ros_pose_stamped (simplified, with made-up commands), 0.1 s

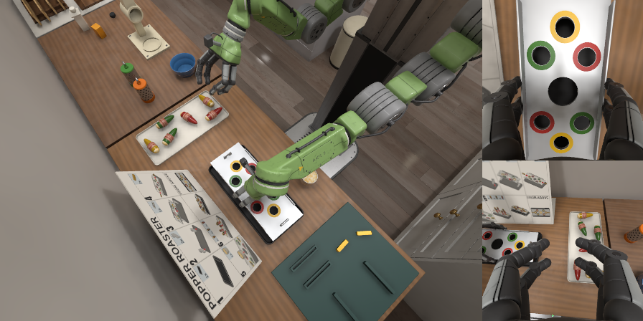R 592 -210 1117, 67 6 -74, 9 -100 0, 40, tips 18 -27 146, 18 28 146, -18 28 147, -18 -28 146. L 657 84 927, -1 -22 -97, -100 0 1, 124, tips 18 71 148, 18 -69 147, -18 -70 147, -18 71 146. Base. Camera 802 230 1674, -21 -31 -93, -78 62 -3
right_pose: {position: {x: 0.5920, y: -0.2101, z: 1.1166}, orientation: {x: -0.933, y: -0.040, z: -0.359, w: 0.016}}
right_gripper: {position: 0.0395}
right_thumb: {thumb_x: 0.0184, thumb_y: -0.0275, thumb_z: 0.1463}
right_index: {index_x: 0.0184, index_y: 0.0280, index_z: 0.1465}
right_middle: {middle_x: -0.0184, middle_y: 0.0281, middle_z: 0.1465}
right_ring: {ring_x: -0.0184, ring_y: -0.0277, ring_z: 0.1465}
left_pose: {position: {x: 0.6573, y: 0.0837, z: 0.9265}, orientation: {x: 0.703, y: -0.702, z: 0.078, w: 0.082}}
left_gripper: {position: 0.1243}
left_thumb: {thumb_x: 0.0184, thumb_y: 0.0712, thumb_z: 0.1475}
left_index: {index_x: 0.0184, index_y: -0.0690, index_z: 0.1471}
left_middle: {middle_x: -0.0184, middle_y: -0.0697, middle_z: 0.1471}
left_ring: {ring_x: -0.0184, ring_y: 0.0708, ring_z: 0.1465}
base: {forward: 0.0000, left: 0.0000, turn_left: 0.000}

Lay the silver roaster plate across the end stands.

right_pose: {position: {x: 0.5918, y: -0.2103, z: 1.1167}, orientation: {x: -0.933, y: -0.040, z: -0.359, w: 0.016}}
right_gripper: {position: 0.0398}
right_thumb: {thumb_x: 0.0184, thumb_y: -0.0277, thumb_z: 0.1463}
right_index: {index_x: 0.0184, index_y: 0.0283, index_z: 0.1466}
right_middle: {middle_x: -0.0184, middle_y: 0.0283, middle_z: 0.1466}
right_ring: {ring_x: -0.0184, ring_y: -0.0280, ring_z: 0.1465}
left_pose: {position: {x: 0.6573, y: 0.0840, z: 0.9232}, orientation: {x: 0.703, y: -0.702, z: 0.078, w: 0.081}}
left_gripper: {position: 0.1093}
left_thumb: {thumb_x: 0.0185, thumb_y: 0.0459, thumb_z: 0.1525}
left_index: {index_x: 0.0184, index_y: -0.0280, index_z: 0.1503}
left_middle: {middle_x: -0.0184, middle_y: -0.0309, middle_z: 0.1515}
left_ring: {ring_x: -0.0184, ring_y: 0.0280, ring_z: 0.1514}
